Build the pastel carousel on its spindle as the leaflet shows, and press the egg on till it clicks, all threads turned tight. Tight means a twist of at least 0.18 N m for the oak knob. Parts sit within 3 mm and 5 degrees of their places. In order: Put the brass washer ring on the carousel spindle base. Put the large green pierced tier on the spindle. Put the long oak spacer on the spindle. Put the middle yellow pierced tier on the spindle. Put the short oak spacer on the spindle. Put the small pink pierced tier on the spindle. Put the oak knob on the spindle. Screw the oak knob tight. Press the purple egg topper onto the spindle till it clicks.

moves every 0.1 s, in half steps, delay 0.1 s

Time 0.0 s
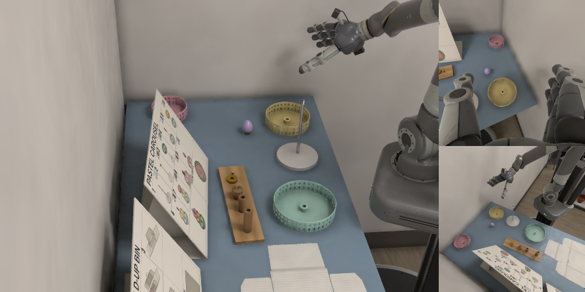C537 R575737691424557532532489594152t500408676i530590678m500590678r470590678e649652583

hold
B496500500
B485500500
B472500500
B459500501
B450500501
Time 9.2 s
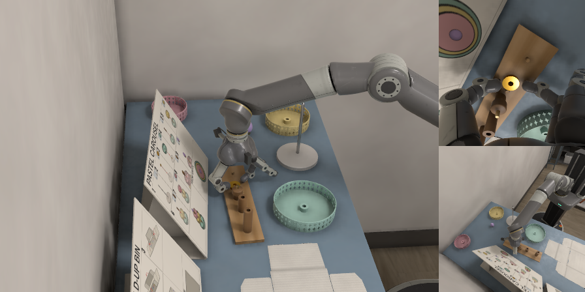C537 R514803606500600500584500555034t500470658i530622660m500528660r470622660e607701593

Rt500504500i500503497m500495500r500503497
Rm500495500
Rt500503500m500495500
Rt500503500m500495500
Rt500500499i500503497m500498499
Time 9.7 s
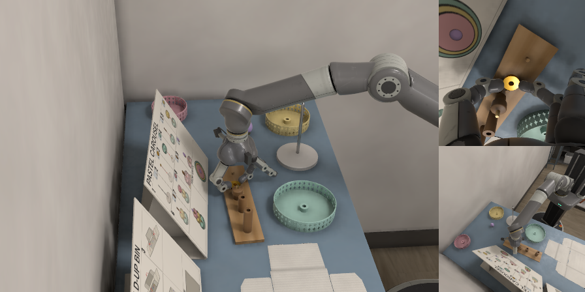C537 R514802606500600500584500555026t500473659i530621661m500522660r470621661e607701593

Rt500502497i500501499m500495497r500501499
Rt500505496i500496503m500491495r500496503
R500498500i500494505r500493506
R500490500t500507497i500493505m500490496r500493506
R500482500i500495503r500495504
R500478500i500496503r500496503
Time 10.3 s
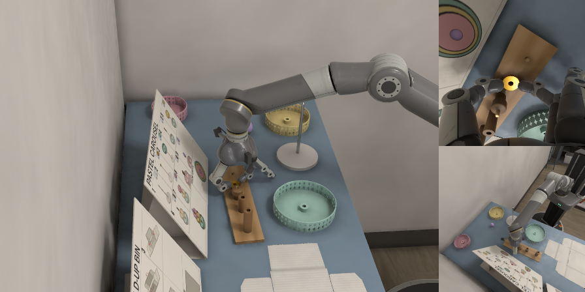C537 R514801606500600500584500555026t500473658i530612667m500522660r470613667e607701593

R500476500i500494504r500497502
R500470500i500493504
R500462500500502500500i500497502r500498501
R501464502i500498501
R501472502i500497501r500498501
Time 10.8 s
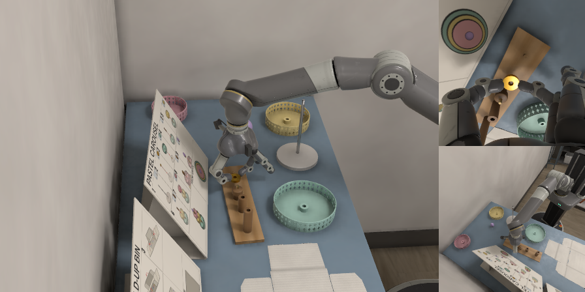C537 R514793606500600500584500554025t500473658i530605672m500522660r470608670e609697593

R500484500i500498501r500496502
R500494500i500497501r500495503
Ri500496502r500495502
Ri500496502r500496502
R500496500i500496502r500497502
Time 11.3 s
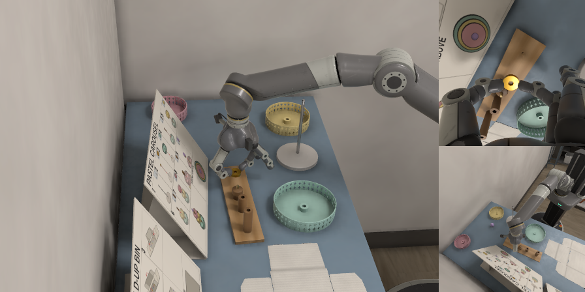C537 R514790606500600500584500554025t500473658i530600674m500522660r470602673e609697592

R500480500500498500500i500497501r500495502
R502460503500494500500r500497501
R509434506500492500500i500497501e519476508
R516414511500488500500r500497501
R526404518500484500500
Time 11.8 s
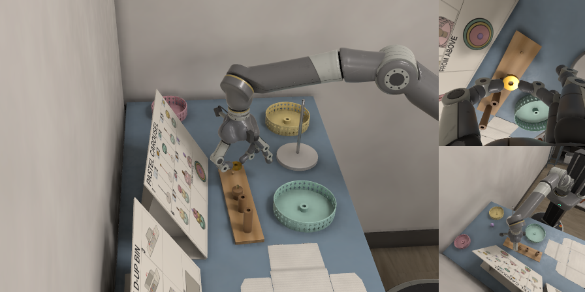C537 R515779607500600500581500558025t500473658i530596676m500522660r470597675e613692593

R538404524499482498500
R548408531499480498500
R556412538500476497500
R564422545500474497500
R568430547502472499500
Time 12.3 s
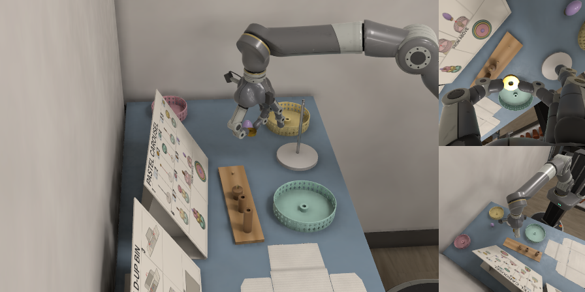C537 R530751617500600500566500575025t500473658i530595676m500522660r470594676e626677596

R576438551502472499500
R580444553500474497500
R582454556500476497500
R583464558500478497500
R587474560499482498500
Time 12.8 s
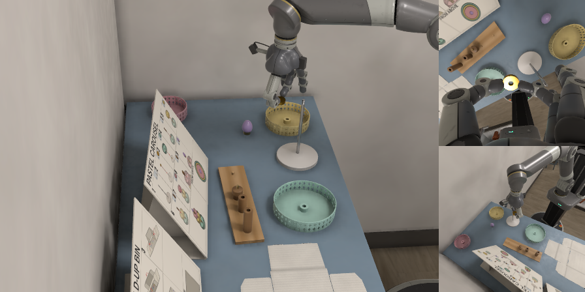C537 R549738630499600501548499588025t500473658i530595676m500522660r470594676e645664598

R586486558499484498500
R572504549500488497500
R552520536500492497500
R527530520
R509532506
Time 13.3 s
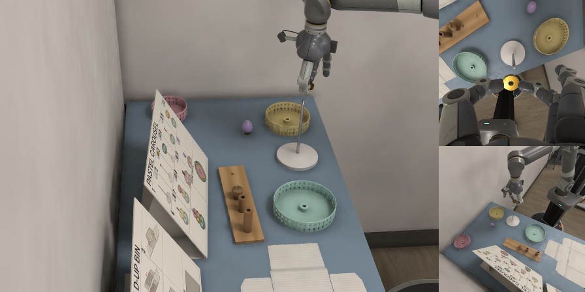C537 R568738643500600501536500593025t500473658i530595676m500522660r470594676e656659598

R503522500502500499500
hold
R500498500
hold
R497502500
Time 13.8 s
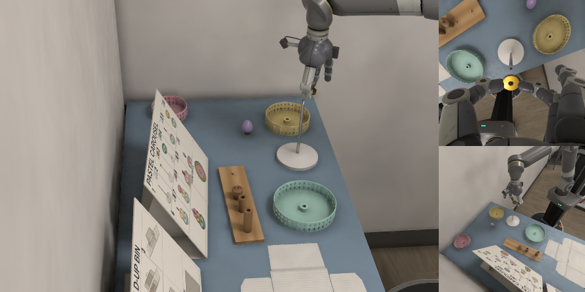C537 R569742643500600501536499593025t500473658i530595676m500522660r470594676e656659598

R490508503
R480516507
R480524507
R486526505
R494520502500500503500
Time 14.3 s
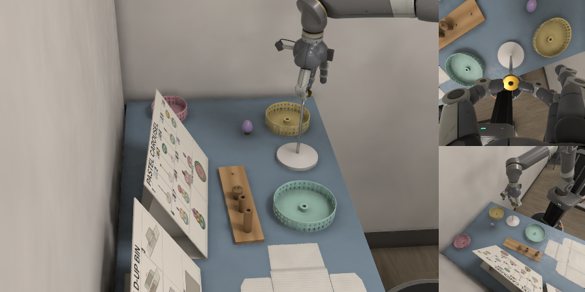C537 R565746645501600501536499593025t500473658i530595676m500522660r470594676e652662600

R498514501
R502512499
R500514500
R500516500
R500518500e500502510
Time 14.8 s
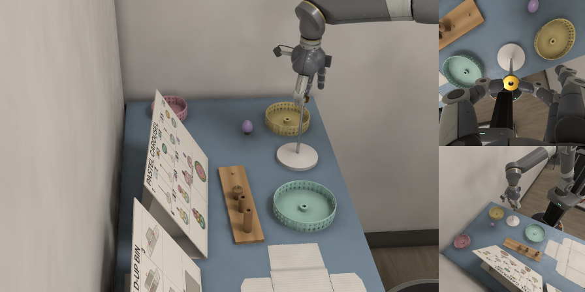C537 R564751645499600501536499593025t500473658i530595676m500522660r470594676e651662601

R500518500
R501518502
hold
R500502500
hold
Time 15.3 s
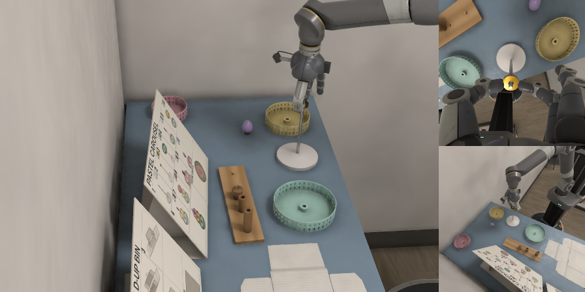C537 R564755645499600501536499593025t500473658i530595676m500522660r470594676e651662602

hold
R502504499504500505500
R502506499507500512500
R503510498510500520500
R503512498513500528500
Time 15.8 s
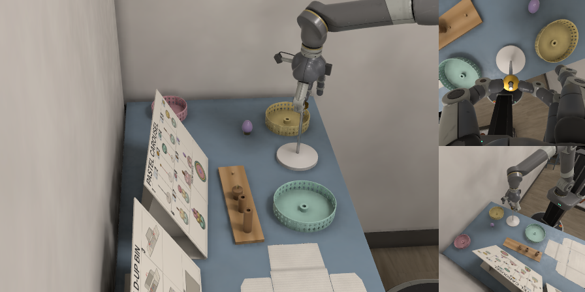C537 R564756645493600504536498593025t500473658i530595676m500522660r470594676e656660599

R503516498514500532500
R506518498515498534500
R506518498518498534500
R505518496516500535500
R503520498516500535500
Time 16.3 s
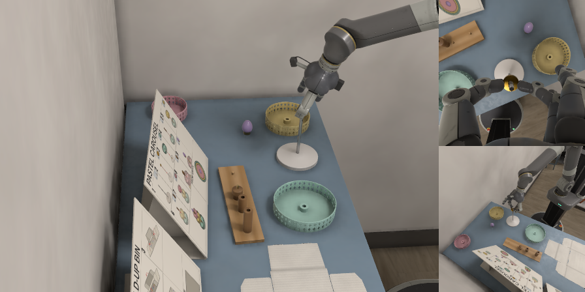C537 R565761645464591518536496593023t500474658i530595676m500521660r470594676e670654591

R503522498515498534500
R503518498514498529500
R503516498513498528500
R502522499510498520500
R503532500507500512500
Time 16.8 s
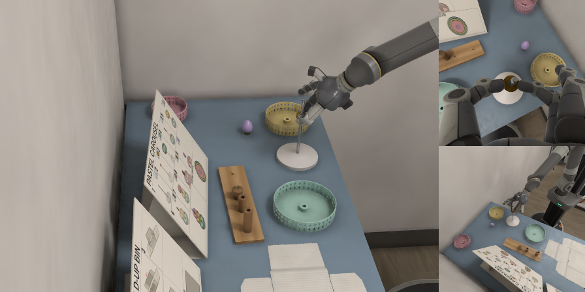C537 R565766644440575529536494593023t500474657i530595676m500521660r470594676e675653590

R500546500
R500560500
R500570500
R500572500
R500570500
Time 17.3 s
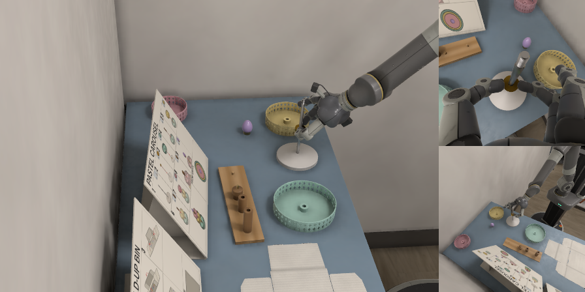C537 R565781644437572530536493593023t500474657i530595676m500521660r470594676e667657602

R502570499
R500562500e467528552
R500550500
R503534500
R502522499
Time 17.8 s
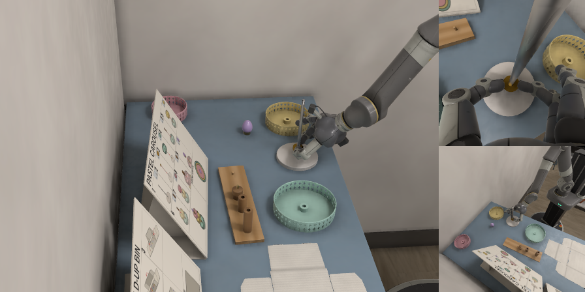C537 R565798644437572530536493593023t500474658i530595676m500521660r470594676e658664614

R500512500
Rt500506498m500490495
hold
hold
Rt500504499m500493497
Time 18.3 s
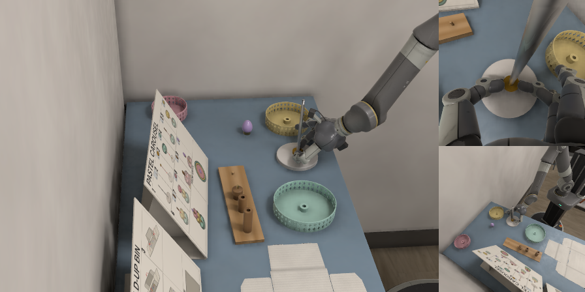C537 R565800645437572530537493593024t500474657i530595676m500521660r470594676e657665615

Rt500501500m500499500
Rt500499500m500501500
Rt500497500m500503500
Rt500495500m500504500
Rt500493500i500505497m500508500r500506497
Rt500493500i500516491r500508496
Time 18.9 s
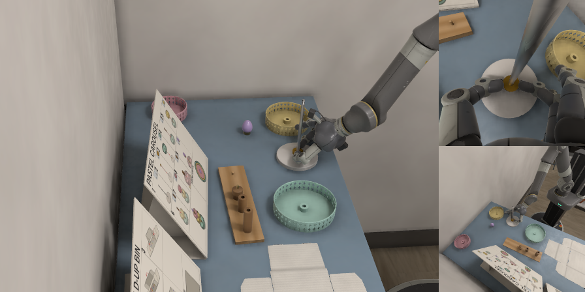C537 R565800644437572530536493593032t500470657i530595676m500525660r470595676e657665615

Rt500496500i500520488r500524486
Rt500499500i500519488r500519488
Ri500515489r500517489
Rt500501501i500510492r500510492
Ri500507495r500507494
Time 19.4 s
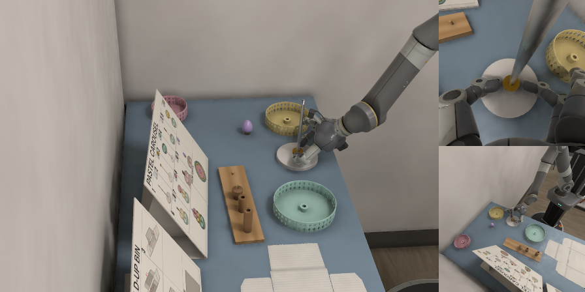C537 R565800644437572530537493593040t500467657i530619661m500530660r470619662e657665615

R502496499r500504496
R509490496
R515480494
R518472491
R522472489r500501500
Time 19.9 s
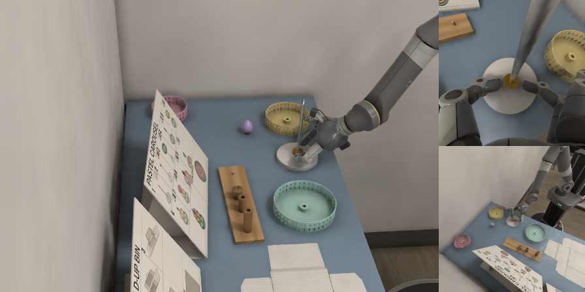C537 R567797643437572530537493593039t500467658i530624658m500530660r470624657e661662612

R518476491
R512484496i500501499
R504492499
hold
hold
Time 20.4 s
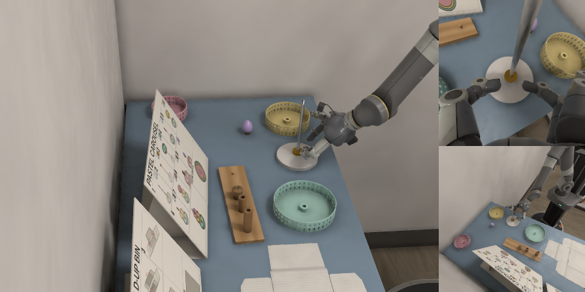C537 R571792642437572530537493593039t500467658i530624658m500530660r470625657e665659608

hold
Rt500496505i500498501m500505505r500497503
Rt500480516i500489509m500521515r500487510
Rt500458520i500482513m500543519r500479515
Rt500449513i500475514m500547513r500471517
Rt500458503i500483509m500539503r500477512
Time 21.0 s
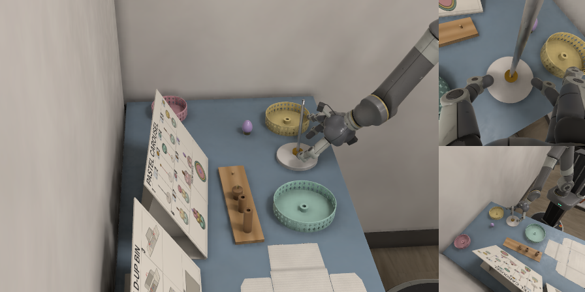C537 R571792642437572530537493593113t500432678i530604673m500569680r470605671e665659608

Rt500476498
Rt500489498i500495502m500510499
Rt500496499i500496501r500498501
Rt500501500i500494501m500497500r500496501
R506488495500498497500t500511500i500487501m500487500r500488501
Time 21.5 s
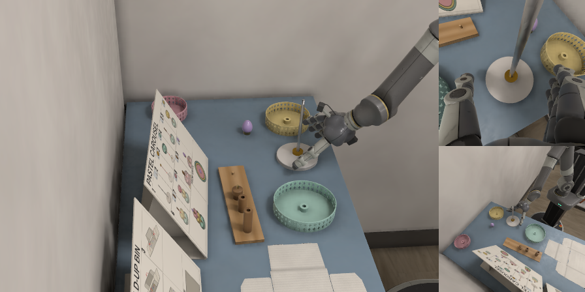C537 R571792642437572530537493593152t500408676i530590678m500590679r470590678e665659608

R512472489499496496500i500488500r500487500
R518454477500494493500t500510499i500489499m500490499r500489499
R521442464500492490500t500507499i500490499m500490499r500490499
R517450460500490490500t500507499i500489500m500489500r500489500
R509466466500492490500t500507499i500488500m500488500r500488500
